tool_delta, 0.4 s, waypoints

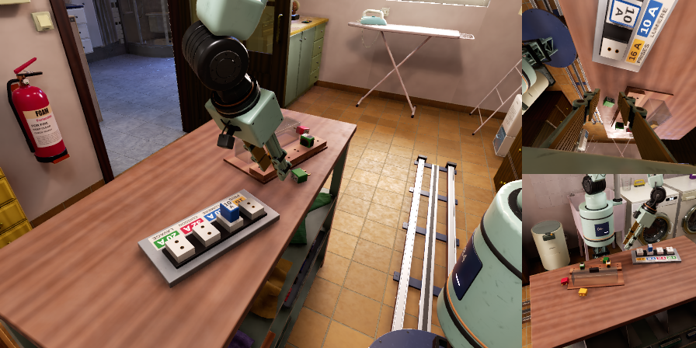R 43 407 645, 33 86 40, -76 -1 65, 48. Base. Camera 1365, 2 56 83, 100 -3 0

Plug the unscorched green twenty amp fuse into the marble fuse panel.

R421520585520502532500 B500500500
